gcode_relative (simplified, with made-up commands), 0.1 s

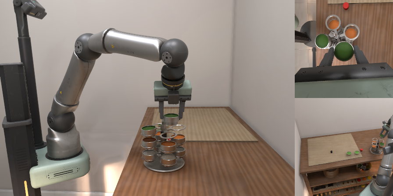R 336 -445 197, 19 38 -90, 89 -45 0, 52. Base. Camera -73 -1094 406, 44 88 -19, 89 -45 -3

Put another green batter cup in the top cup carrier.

G91 G1 X-3.8 Y0.0 Z-1.5 A-0.2 B-0.1 C0.1 S42.9
